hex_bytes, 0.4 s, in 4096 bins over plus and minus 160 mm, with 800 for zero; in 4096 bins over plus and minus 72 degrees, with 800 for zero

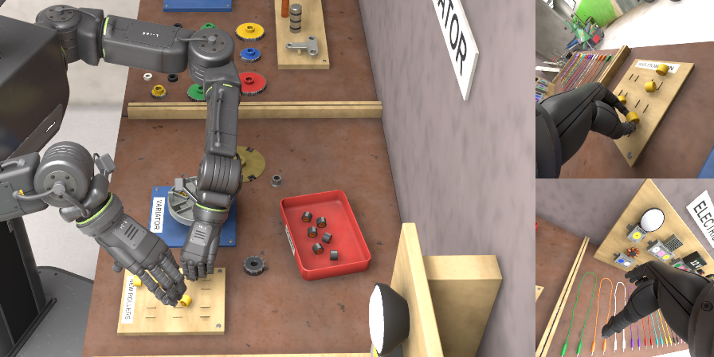R -156 893 712, 0 100 0, 92 0 -39, 81, tips 13 -10 103, 18 89 104, 3 90 105, -11 90 102, -24 88 86. L -122 1196 966, 0 100 0, 35 0 94, 4, tips 13 -27 104, 13 -49 105, 6 -36 60, -8 -34 53, -17 -33 48. Base. Camera 1235, 1 70 71, 100 -1 0

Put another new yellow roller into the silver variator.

8008008008008008000008008008008008008008008008008008008008008008008FD99D6337F17886B2FFF80080080080580F7FC8017FE7D78058017E67FA7FB7E1800800800
